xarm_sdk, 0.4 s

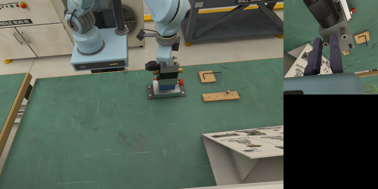R 432 377 215, 0 1 -100, -96 26 0, 15. Base. Camera 873 287 654, -56 -1 -83, 6 100 -5
arm.set_servo_cartesian([432.0, 377.4, 214.9, -180.0, 0.8, -105.4])
arm.set_gripper_position(179)
base.move(0.0, 0.0, 0.0)

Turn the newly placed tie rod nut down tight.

arm.set_servo_cartesian([433.1, 372.5, 215.2, -179.3, 0.4, -61.2])
arm.set_gripper_position(2)
base.move(0.0, 0.2, 0.0)
